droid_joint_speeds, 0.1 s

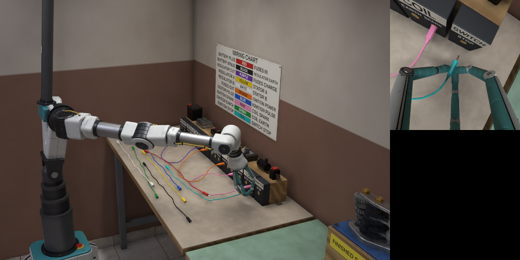R joints 101 49 -146 6 -27 74 -130, 692 -721 67, 29 -4 -96, -13 -99 0, 5, tips 0 -18 198, 5 1 200, -2 2 199. Torso joints 263. Base. Camera -322 -2151 997, 44 83 -34, 88 -47 0

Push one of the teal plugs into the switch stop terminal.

[-0.33, -0.17, 0.16, -0.47, 0.17, 0.11, -0.13, 0.88, 0.000, 0.000, 0.000, 0.000, 0.000, 0.000, 0.000, 0.000, 0.000, 0.001, 0.000, 0.000, 0.00]
